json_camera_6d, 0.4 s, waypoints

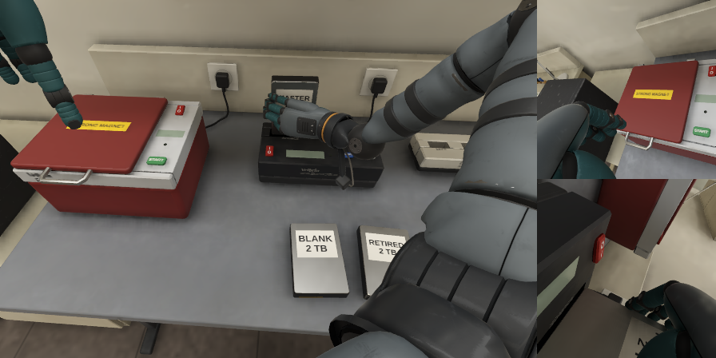R 57 -156 631, -2 -55 83, -100 3 -1, 96, tips 16 -10 124, 22 102 125, 5 102 126, -12 102 122, -29 98 106. L -219 -91 275, 0 65 76, 66 57 -49, 96, tips 15 12 123, 21 -106 124, 4 -106 125, -13 -107 122, -28 -104 102. Camera 1333, 0 -65 -76
{"right": {"position": [0.057, -0.156, 0.631], "rotation": [0.022, 0.832, 0.554, -1.000, 0.031, -0.007], "gripper": 0.096, "thumb": [0.016, -0.010, 0.124], "index": [0.022, 0.102, 0.125], "middle": [0.005, 0.102, 0.126], "ring": [-0.012, 0.102, 0.122], "little": [-0.029, 0.098, 0.106]}, "left": {"position": [-0.219, -0.091, 0.275], "rotation": [0.751, -0.502, 0.429, 0.660, 0.571, -0.488], "gripper": 0.096, "thumb": [0.015, 0.012, 0.123], "index": [0.021, -0.106, 0.124], "middle": [0.004, -0.106, 0.125], "ring": [-0.013, -0.107, 0.122], "little": [-0.028, -0.104, 0.102]}}

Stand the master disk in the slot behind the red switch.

{"right": {"position": [0.057, -0.151, 0.637], "rotation": [0.021, 0.831, 0.556, -1.000, 0.030, -0.007], "gripper": 0.082, "thumb": [0.011, 0.042, 0.124], "index": [0.020, 0.080, 0.129], "middle": [0.005, 0.086, 0.126], "ring": [-0.012, 0.094, 0.123], "little": [-0.028, 0.106, 0.102]}, "left": {"position": [-0.219, -0.091, 0.274], "rotation": [0.751, -0.503, 0.428, 0.660, 0.572, -0.487], "gripper": 0.096, "thumb": [0.015, 0.012, 0.123], "index": [0.021, -0.106, 0.124], "middle": [0.004, -0.106, 0.125], "ring": [-0.013, -0.107, 0.122], "little": [-0.028, -0.104, 0.102]}}
